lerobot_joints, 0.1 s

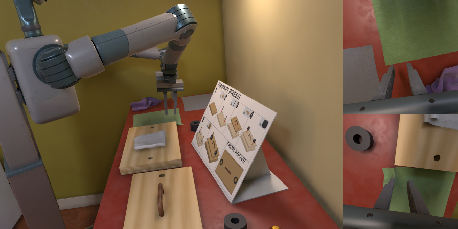R joints 103 12 -126 96 -73 50 14, 577 -6 76, -6 12 -99, -85 52 11, 34. L joints 85 28 -98 77 89 -82 -73, 698 199 77, -4 3 -100, -85 52 5, 33. Torso joints 749. Base. Camera -74 -1126 565, 47 80 -36, 83 -54 -14
{"right_j1.pos": 102.7, "right_j2.pos": 12.1, "right_j3.pos": -126.3, "right_j4.pos": 96.0, "right_j5.pos": -73.2, "right_j6.pos": 50.3, "right_j7.pos": 14.5, "right_grip.pos": 26, "left_j1.pos": 85.1, "left_j2.pos": 28.5, "left_j3.pos": -98.2, "left_j4.pos": 76.5, "left_j5.pos": 88.5, "left_j6.pos": -81.6, "left_j7.pos": -72.6, "left_grip.pos": 26, "t1.pos": 749.2, "forward.pos": 0.0, "left.pos": 0.0, "turn_left.pos": 0.0}

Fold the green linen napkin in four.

{"right_j1.pos": 105.6, "right_j2.pos": 7.6, "right_j3.pos": -127.7, "right_j4.pos": 101.2, "right_j5.pos": -76.8, "right_j6.pos": 49.5, "right_j7.pos": 24.8, "right_grip.pos": 29, "left_j1.pos": 85.2, "left_j2.pos": 34.5, "left_j3.pos": -97.9, "left_j4.pos": 86.4, "left_j5.pos": 87.2, "left_j6.pos": -80.6, "left_j7.pos": -68.7, "left_grip.pos": 30, "t1.pos": 749.2, "forward.pos": -0.1, "left.pos": -0.1, "turn_left.pos": 0.0}
